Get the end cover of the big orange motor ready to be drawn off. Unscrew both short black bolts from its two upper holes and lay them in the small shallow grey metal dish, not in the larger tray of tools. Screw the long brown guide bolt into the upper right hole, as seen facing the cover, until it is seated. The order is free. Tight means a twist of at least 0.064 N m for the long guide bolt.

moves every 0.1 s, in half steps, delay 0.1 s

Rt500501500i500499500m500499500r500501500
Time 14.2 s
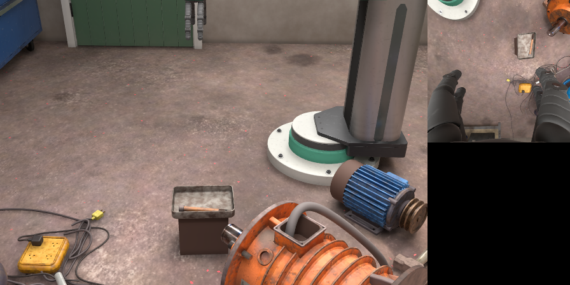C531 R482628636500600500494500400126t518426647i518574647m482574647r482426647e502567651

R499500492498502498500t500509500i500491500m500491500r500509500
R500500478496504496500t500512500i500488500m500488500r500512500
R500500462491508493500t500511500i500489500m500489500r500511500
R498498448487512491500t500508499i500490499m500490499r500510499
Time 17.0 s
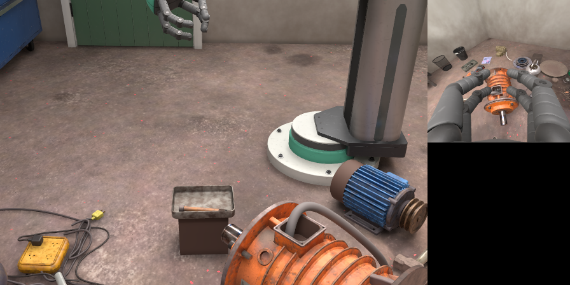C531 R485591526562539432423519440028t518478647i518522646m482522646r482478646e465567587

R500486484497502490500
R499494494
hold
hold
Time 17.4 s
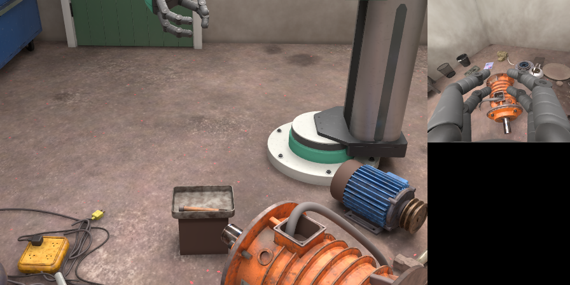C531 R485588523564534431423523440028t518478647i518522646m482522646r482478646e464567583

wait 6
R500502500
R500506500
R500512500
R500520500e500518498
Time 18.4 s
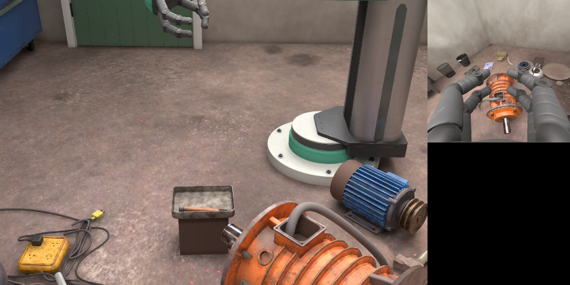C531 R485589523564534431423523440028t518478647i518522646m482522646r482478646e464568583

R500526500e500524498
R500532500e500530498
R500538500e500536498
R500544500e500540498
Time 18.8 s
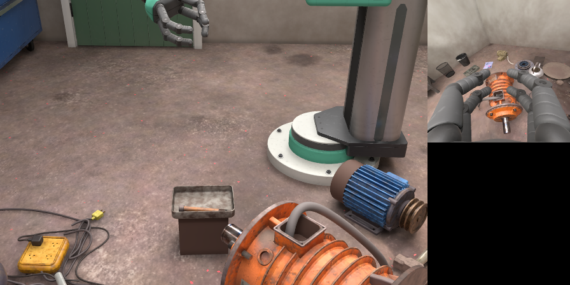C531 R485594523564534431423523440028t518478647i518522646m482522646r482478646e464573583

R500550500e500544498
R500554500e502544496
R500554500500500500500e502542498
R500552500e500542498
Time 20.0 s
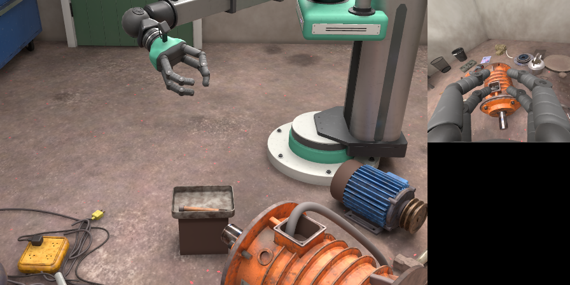C531 R485625523563536432423523441028t518478647i518522646m482522646r482478646e464603583

R500550500e500542498
R500550500e500542498
R500550500e500542498
R500546500e498542500
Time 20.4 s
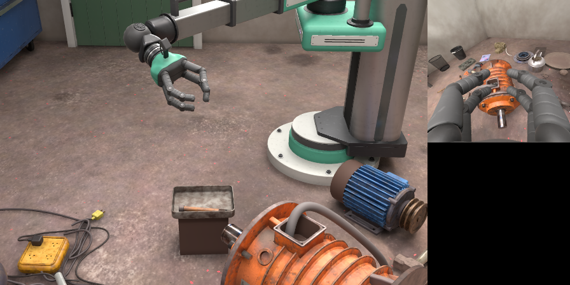C531 R485635523563536432423523441028t518478647i518522646m482522646r482478646e464613583

R500548500e498542500
R500550500e498544498
R500550500e500542498
R500548500e500542498
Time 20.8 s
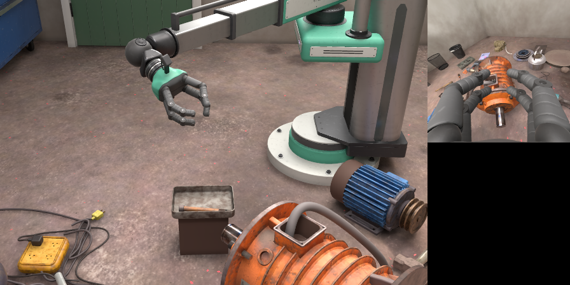C531 R485645523563536432423523441028t518478647i518522646m482522646r482478646e464623583

R500548500e498542498
R500548500e498544498
R500548500e498542498
R498550500e500542498
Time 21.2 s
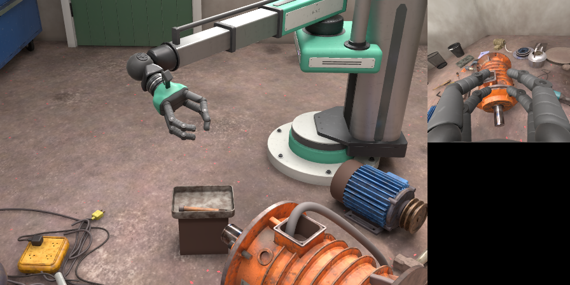C531 R485655523563536432423523441028t518478647i518522646m482522646r482478646e464633583

R498548500e498542498
R500548500e500542500
R500548500e500542500
R500550500e500542498
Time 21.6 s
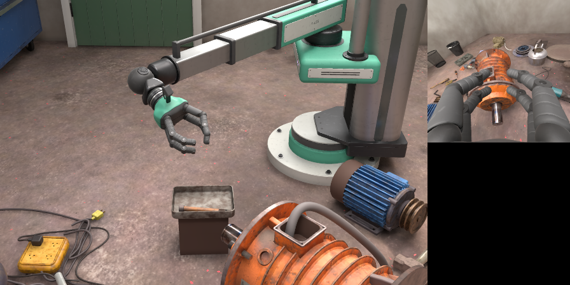C531 R485665523563536432423523441028t518478647i518522646m482522646r482478646e464643583

R500548500e500542500
R500548500e500542500
R500548500e500544500
R500546500e500542500
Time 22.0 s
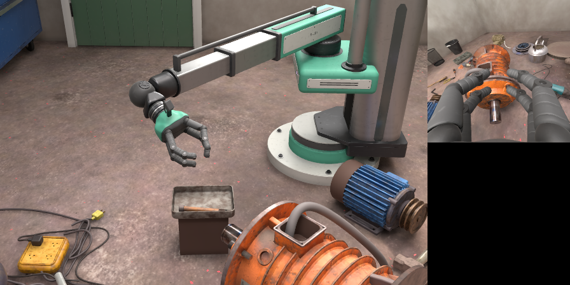C531 R485675523563536432423523441028t518478647i518522646m482522646r482478646e464653583

R500544500e500542500
R500538500e498542500
R500532500e498536500
R500524500e500526500
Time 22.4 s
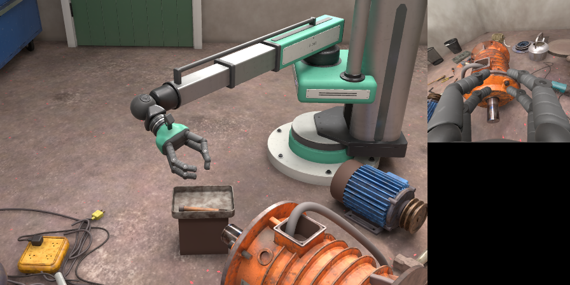C531 R485684523564535431423523440028t518478647i518522646m482522646r482478646e464663583

R500514500e500516500
R500508500e500508500
hold
hold
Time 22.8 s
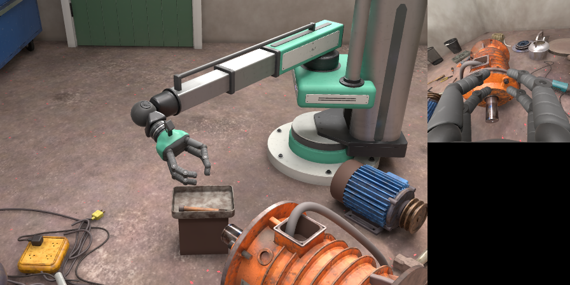C531 R485688523564535431423523440028t518478647i518522646m482522646r482478646e464667583

hold
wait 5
R500504500
R500512500e500512500
R500524500e500524500
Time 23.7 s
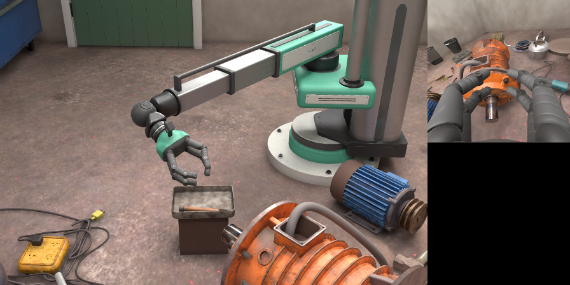C531 R485689523564535431423523440028t518478647i518522646m482522646r482478646e464667583

R500534500e500536500
R500544500e500540498
R500554500e502542498
R500556500e502544498
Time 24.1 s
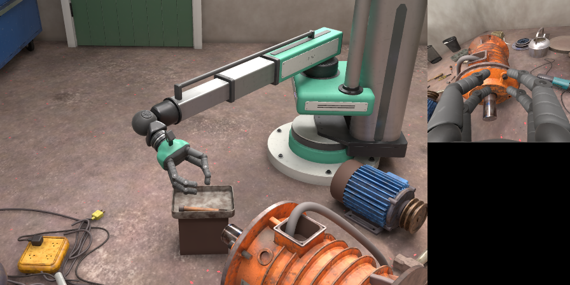C531 R485697523564535431423523440028t518478647i518522646m482522646r482478646e464674583

R500552500e500544498
R500548500e500542500
R500548500e500542498
R500548500e500542500
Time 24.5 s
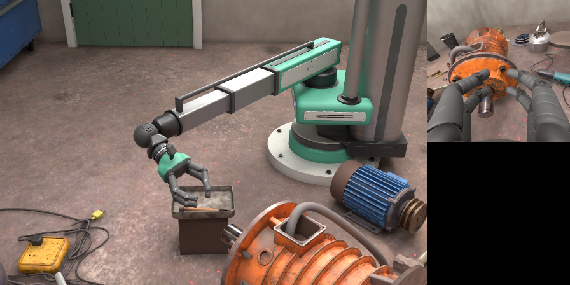C531 R485708523563536432423523441028t518478647i518522646m482522646r482478646e464684583

R500548500e500542500
R500548500e500542500
R500550500e500542498
R500550500e500542498
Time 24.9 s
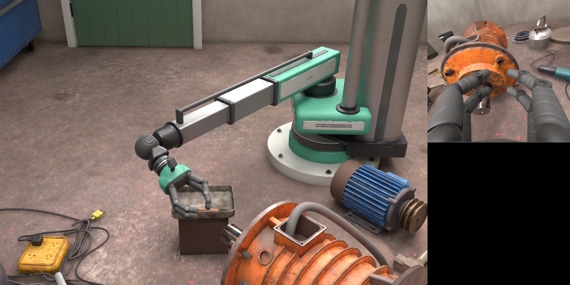C531 R485718523563536432423523441028t518478647i518522646m482522646r482478646e464694583

R500546500e500542500
R500548500e500542500
R500548500e500542500
R500544500e500542500
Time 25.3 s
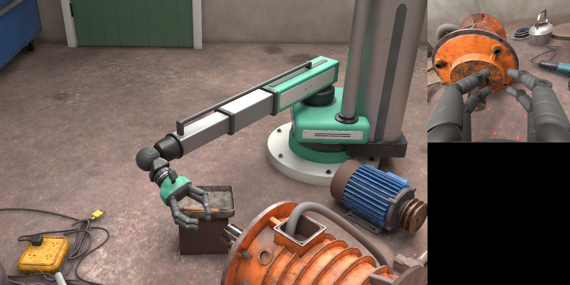C531 R485728523563536432423523441028t518478647i518522646m482522646r482478646e464704583

R500536500e498542500
R500524500e498530500
R500510500e498512500
hold
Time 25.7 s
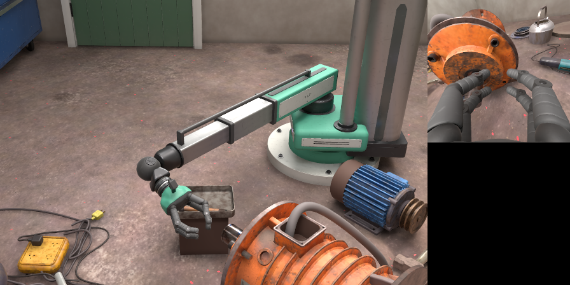C531 R485734523564535431423523440028t518478647i518522646m482522646r482478646e464713583

hold
hold
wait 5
R503498494485492512500
R508496485471482527500
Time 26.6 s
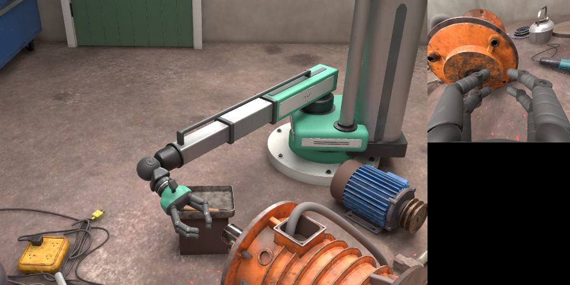C531 R485734523564534431423521439028t518478647i518522646m482522646r482478646e464713583

R515494474454472541500
R519490468440464553500
R520490466432464558500
R520490466430464558500
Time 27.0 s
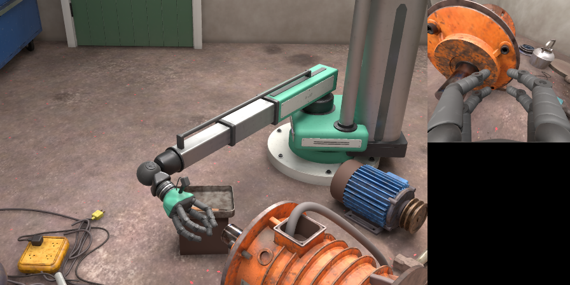C531 R489732517568532434441470425028t518478647i518522646m482522646r482478646e464713577

R521488468430464556500
R519490468428466556500
R520490466428466556500
R520490466426466555500
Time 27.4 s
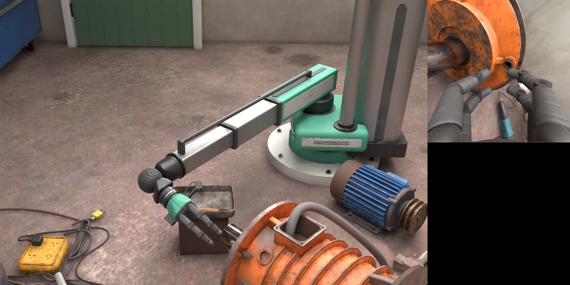C531 R493730510572528436485417447028t518478647i518522646m482522646r482478646e465713569

R518488466426468555500
R519490468425470553500
R519492470435474546500
R515492476446480536500
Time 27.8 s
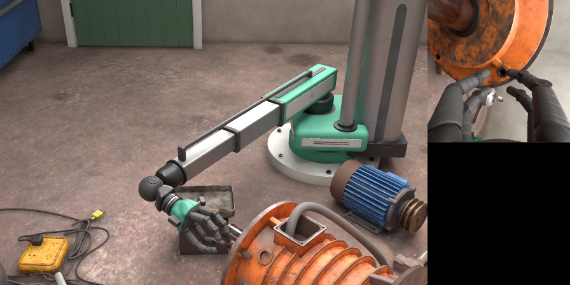C531 R498727502576524440530405500028t518478647i518522646m482522646r482478646e466713560

R510494483459486527500
R507496487470490519500
R503498494485494510500
hold
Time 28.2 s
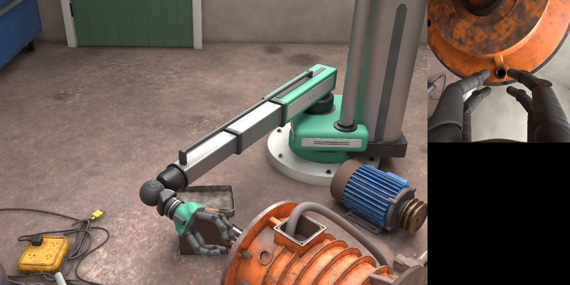C531 R500726499578522442546416530028t518478647i518522646m482522646r482478646e468713555

hold
R500500500500500500500
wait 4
R505500491504502496500
R510498485507504493500t500502500i500498500m500498500r500502500
R511500487506504495500t500505499i500494499m500494499r500506499
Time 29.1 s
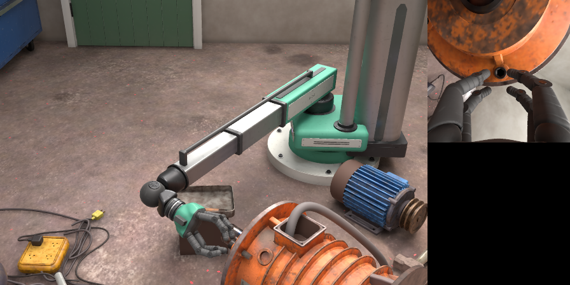C531 R501726498578522442544415528028t518478647i518522646m482522646r482478646e468713554

R509500491t500504500i500497500m500497500r500503500
R507500493t500504499i500495499m500495499r500505499
R504500496t500510496i500484494m500485494r500515494
Rt500517492i500475488m500476489r500524489
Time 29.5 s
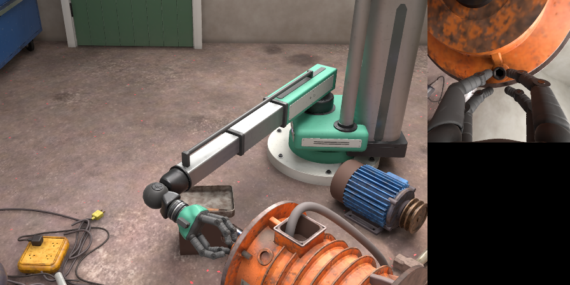C531 R503726496578521441544414526020t518483646i518519646m482517646r482483646e470713552

Rt500518491i500472486m500476487r500524487
Rt500520490i500469483m500481489r500519489
R498500500498500500500t500522490i500467484m500480490r500520490
R498500500491498505500m500481490r500519490
R500498500483494512500
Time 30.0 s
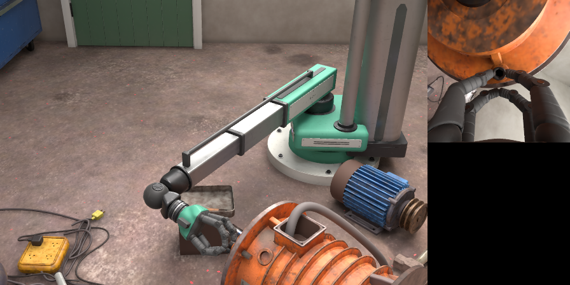C531 R503726496578521441544414526015t518485645i518517645m482505641r482495641e470713552

R500498500479494514500i500467483
R502498502479496514500
R502498502479498514500
R502498502477498515500
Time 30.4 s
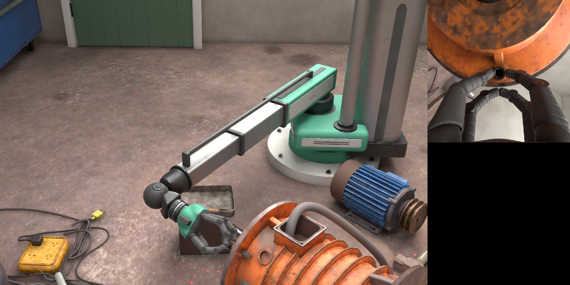C531 R503725496578520441550423540015t519486645i518517646m482505641r482495641e470713552

R502498504477500515500
R502498504478502517500
R502500504478502517500
R502500504480502516500
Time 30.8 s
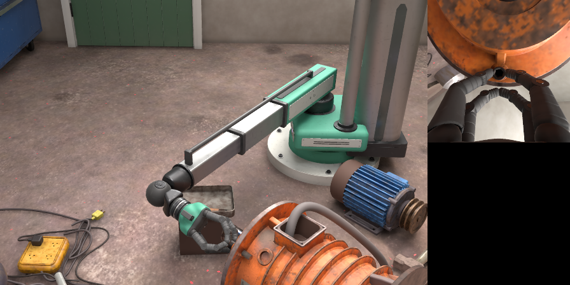C531 R503724496576519438558436551016t520485646i518517646m482505641r482495641e472713555

R502500504480502516500
R502500504480500516500
R502500504480500516500
R502500504480500518500
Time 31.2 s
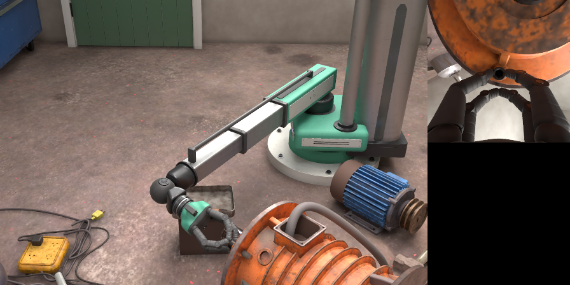C531 R504724497573518434565452558016t519485646i518517646m482505641r482495641e474713557

R502500504480500518500
R504500504480500518500
R504500504480500518500i501466482
R502500502482498516500t499522489i501467482
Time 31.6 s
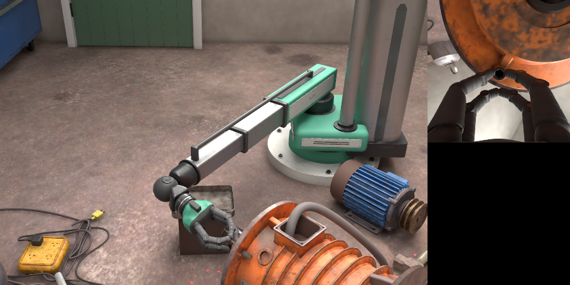C531 R504724498570518431571470564016t519486646i518517646m482505641r482495641e477713560

R502500502489498509500i501467482
Ri501466482
Ri501467482
Ri501467482
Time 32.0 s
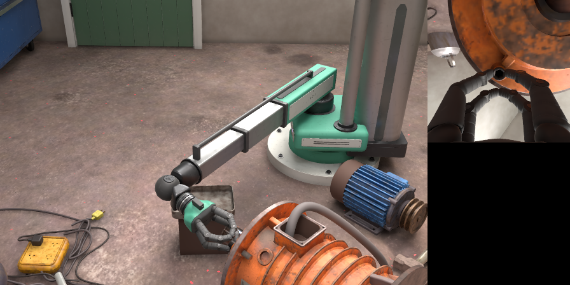C531 R505724498569517430572481567016t519486646i518517646m482505641r482495641e477713561

Ri501467482
Ri501467482
Ri501467482
Ri502467482
Ri502467482
Ri502467482
Ri502467482
Rt500517492i501474488m500485492r500515492
Rt500506498i500491497m500495498r500505498
Rt500499500i500501500m500501500r500499500
Rt500498500i500502500m500502500r500498500
Rt500497500i500503500m500503500r500497500
Rt500497500i500503500m500503500r500497500
Rt500497500
Ri500501500m500506502r500494502
Rt500498500m500509503r500491503
Rm500510503r500490503
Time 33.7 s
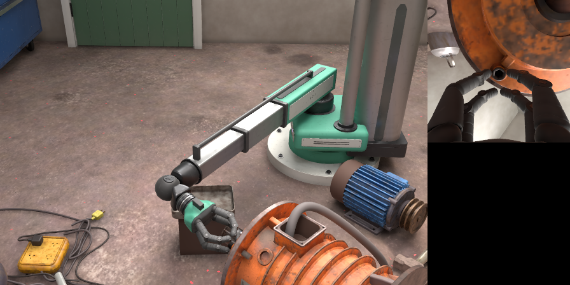C531 R505724498569517430572481567026t519480646i518522646m482510642r482490642e477713561

R498502500506502495500m500509503r500493502
R494504499529510473500m500509503
R488506497555520448500m500508503r500498501
R487508493567522436500m500506503
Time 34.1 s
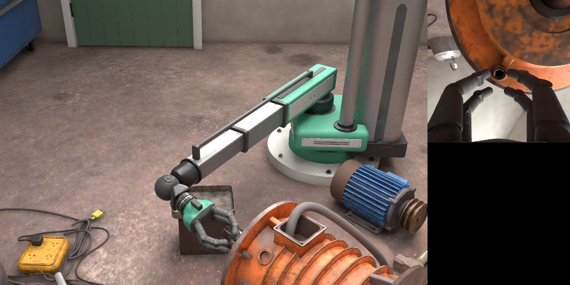C531 R504724498569518430572468562027t519479646i518522646m482519645r482481645e477713561

R491510493569520434500m500502501
R495512491569520434500t500499501m500499500r500499501
R497512492566520438500
R499508494540514463500m500498499
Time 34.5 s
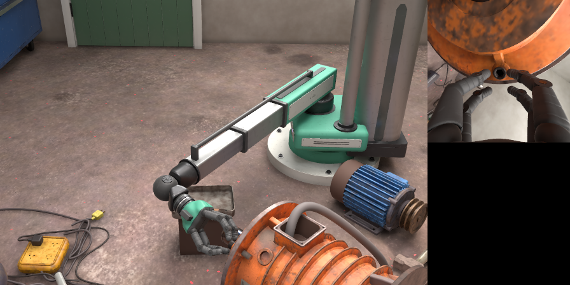C531 R502726497567521429549415520027t519479646i518522646m482524647r482479646e476713560

R500504498513504489500i500501501
R500502498502500498500
hold
R502500498
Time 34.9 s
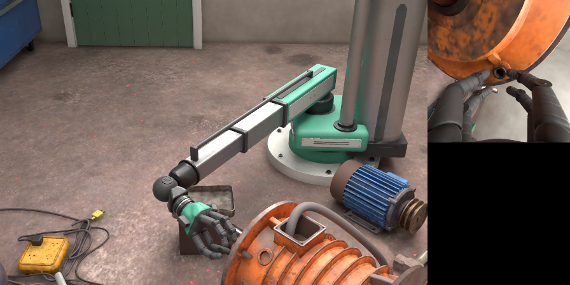C531 R502727496567523429534406501027t519478647i518521646m482522646r482479647e476713560

hold
Ri500502502
Ri500503502
hold
Ri500504501
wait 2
Rt500506500i500501501m500496501r500505500
hold
Rt500506500r500505500
Rt500506500m500494500r500505500
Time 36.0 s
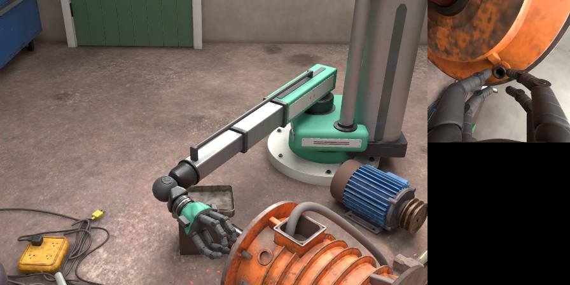C531 R502727496567523429534406501022t519482647i518520646m482519647r482482647e476713560

Rt500501499i500501500m500494499r500505500
Rm500494499r500505500
Rt500506498i500494499m500494498r500505498
Rt500516494i500481494m500483492r500517492
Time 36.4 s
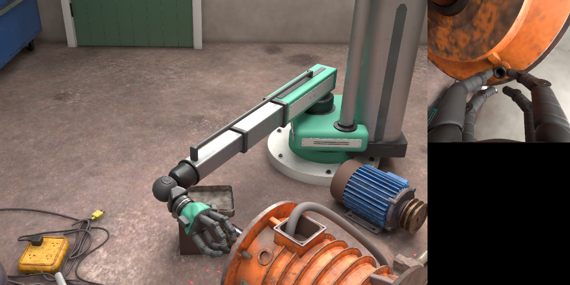C531 R502727496567523429534406501021t519483647i518520646m482513646r482487647e476713560

Rt500525489i500469486m500472484r500527484
Rt500527487i500466483m500472483r500528483
R504498500485496514500t500526486i500467483
R506494499458488539500m500476485r500524485
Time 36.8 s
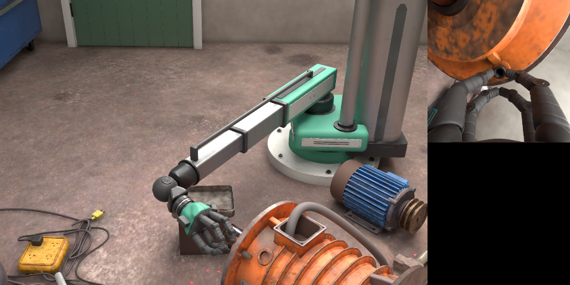C531 R501727496567523429534406501016t519486647i518517645m482505643r482495643e476713560

R510490501440482557500
R513490505434482562500t499526486
R513492507433482564500
R513494507433482566500
